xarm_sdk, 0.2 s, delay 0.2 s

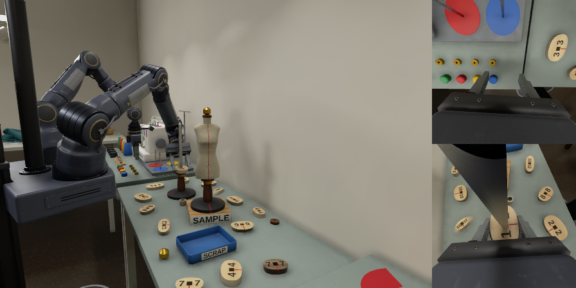R 483 -147 126, -29 -57 -76, -89 46 0, 58. L 472 208 132, 0 0 -100, -42 -91 0, 66. Base. Camera -250 -1009 429, 73 66 -17, 67 -75 0
right.set_servo_cartesian([482.8, -146.7, 125.9, -179.8, -40.1, -117.3])
right.set_gripper_position(449)
left.set_servo_cartesian([472.1, 207.8, 132.4, -180.0, -0.1, -25.0])
left.set_gripper_position(508)
base.move(0.0, 0.0, 0.0)

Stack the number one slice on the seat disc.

right.set_servo_cartesian([482.9, -146.4, 126.2, -179.9, -40.2, -117.3])
right.set_gripper_position(557)
left.set_servo_cartesian([472.4, 207.8, 132.3, -179.9, 0.0, -25.0])
